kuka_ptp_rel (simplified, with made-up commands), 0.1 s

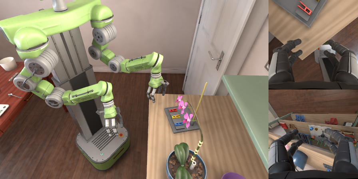R joints -38 -50 74 87 114 117 49, 413 -87 41, 46 -22 -86, -43 79 -44, 75, tips 18 -49 147, 18 41 147, -18 41 147, -18 -41 147. L joints 8 -34 91 62 62 -145 136, 464 236 97, 14 -5 -99, -10 -99 3, 74, tips 18 49 147, 18 -41 147, -18 -41 147, -18 41 147. Torso joints 682. Base. Camera 851 -373 826, -51 53 -68, 75 66 -5

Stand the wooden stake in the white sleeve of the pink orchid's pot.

R: PTP_REL {A1 -1.95, A2 -0.18, A3 -2.07, A4 0.86, A5 -0.98, A6 -5.08, A7 0.39}
R: GRIP(56.1)
R: SET_thumb({thumb_x 0.0, thumb_y 2.6, thumb_z 0.0})
R: SET_index({index_x 0.0, index_y -4.4, index_z 0.0})
R: SET_middle({middle_x 0.0, middle_y -4.3, middle_z 0.0})
R: SET_ring({ring_x 0.0, ring_y 4.3, ring_z 0.0})
L: PTP_REL {A1 0.76, A2 0.76, A3 0.32, A4 0.21, A5 0.76, A6 0.68, A7 -1.14}
L: GRIP(55.3)
L: SET_thumb({thumb_x 0.0, thumb_y -2.7, thumb_z 0.0})
L: SET_index({index_x 0.0, index_y 3.3, index_z 0.0})
L: SET_middle({middle_x 0.0, middle_y 3.3, middle_z 0.0})
L: SET_ring({ring_x 0.0, ring_y -3.3, ring_z 0.0})
